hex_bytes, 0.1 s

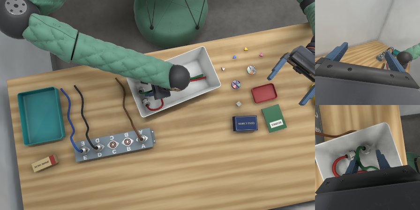R -43 1030 188, -53 85 0, -23 -15 96, 48. L 389 761 135, -63 7 -77, -77 -3 63, 110. Camera 1105, 0 99 11, 100 0 0

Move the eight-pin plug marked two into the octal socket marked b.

86882170D8008008008F78038027FA800800800000
